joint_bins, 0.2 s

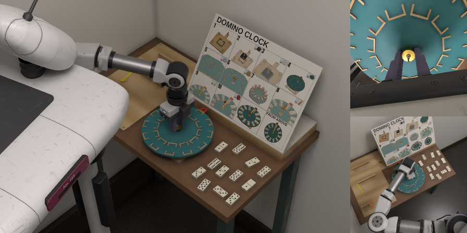R joints -47 93 98 120 92 81 36, 649 -88 45, 0 0 -100, 95 -32 0, 25. Torso joints 636. Base. Camera -527 -735 1422, 62 35 -70, 47 -88 -2

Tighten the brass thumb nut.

128 130 129 128 127 126 218 0 128 128 128 128
